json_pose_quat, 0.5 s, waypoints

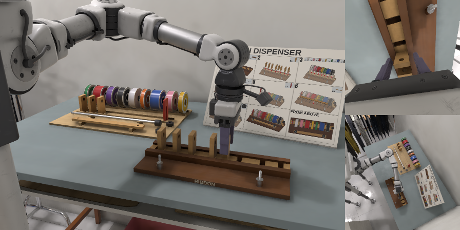R 594 -302 66, 1 1 -100, -99 -13 -1, 56. Base. Camera -62 -500 383, 83 45 -33, 47 -88 -2
{"arm": {"position": [0.594, -0.302, 0.066], "rotation": [0.005, -0.751, 0.660, 0.001], "gripper": 0.056}, "base": [0.000, 0.000, 0.000]}

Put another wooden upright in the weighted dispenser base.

{"arm": {"position": [0.613, -0.242, 0.121]}}
